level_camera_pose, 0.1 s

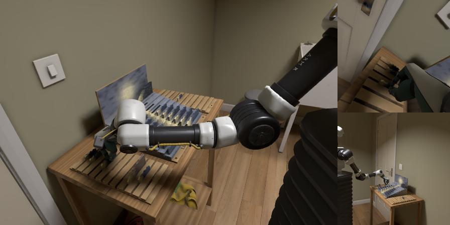R -225 466 505, -7 100 4, -85 -8 52, 0, tips 15 38 124, 16 54 125, 7 43 72, -10 40 64, -21 39 57. Base. Camera 1354, -3 52 86, 100 6 0
R444616376493600504415492552000t500500500i500500500m500500500r500500500l500500500 B500500500

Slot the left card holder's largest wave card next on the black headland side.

R444612377493600504415492552000t501508498i501493498m500500497r500500497l501501498
